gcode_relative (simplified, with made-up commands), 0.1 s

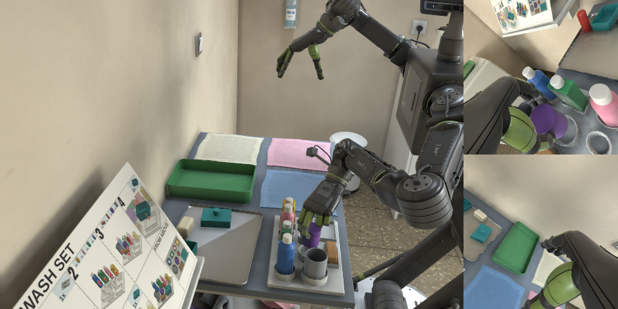R 426 27 437, 0 0 -100, 100 0 0, 96, tips 15 -12 123, 21 106 124, 4 106 125, -13 107 122, -28 104 102. L 360 331 114, 5 6 -100, -55 -83 -7, 43, tips 15 -17 125, 24 -74 125, 6 -75 125, -10 -42 56, -22 -42 51. Base. Camera 422 1255 818, 15 -87 -47, -99 -17 1

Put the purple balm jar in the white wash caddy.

T2 G91 G1 X0.1 Y0.2 Z-6.0 A0.0 B0.0 C0.0 S27.6
